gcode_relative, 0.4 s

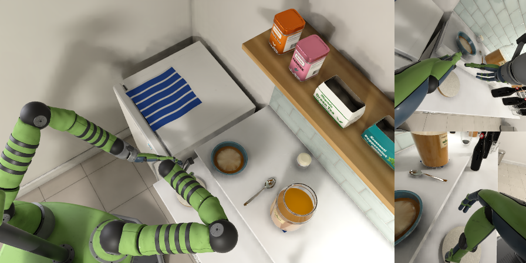R 386 -475 153, 41 -14 -90, -66 -73 -19, 103, tips 15 -18 143, 24 100 144, 6 100 144. L 366 -304 185, -69 -66 -29, -72 60 35, 31, tips 63 -122 85, 27 -162 112, 4 -174 119. Camera -97 -590 1668, 44 11 -89, 21 -98 -2

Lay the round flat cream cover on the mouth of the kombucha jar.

T1 G91 G1 X-7.0 Y7.0 Z-59.6 A0.0 B0.0 C0.0 S103.3
T2 G91 G1 X-9.2 Y4.1 Z-59.7 A0.0 B0.0 C0.0 S30.6
